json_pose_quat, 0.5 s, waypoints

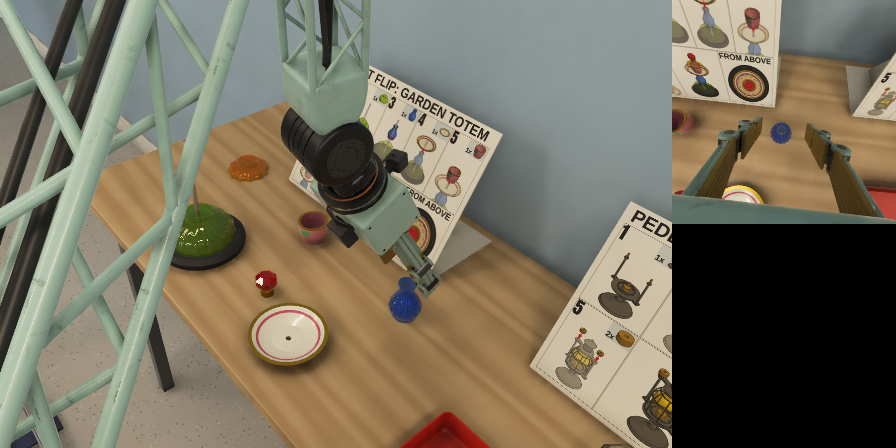R 755 -46 121, 40 -25 -88, -53 -85 0, 85. Base. Camera 41 -187 807, 72 26 -64, 35 -94 1
{"arm": {"position": [0.755, -0.046, 0.121], "rotation": [0.067, 0.933, -0.267, 0.233], "gripper": 0.085}, "base": [0.000, 0.000, 0.000]}

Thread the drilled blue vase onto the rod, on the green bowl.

{"arm": {"position": [0.757, -0.045, 0.035], "rotation": [0.068, 0.933, -0.267, 0.232], "gripper": 0.081}}
